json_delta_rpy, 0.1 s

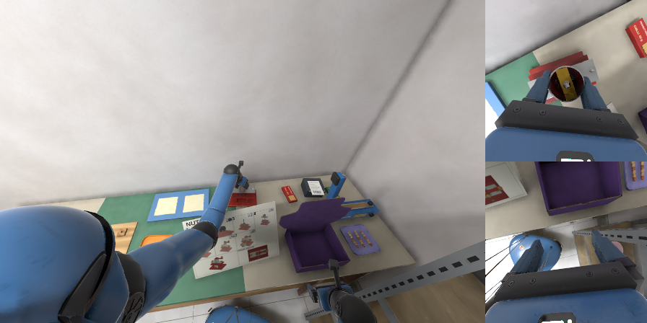R 318 -216 1039, 41 0 -91, 38 -91 17, 94. L 707 223 1001, 43 -10 -90, -21 -98 0, 58. Base. Camera 109 25 1765, 70 23 -67, 31 -95 0

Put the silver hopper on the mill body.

{"left": {"grip": 0.52}}
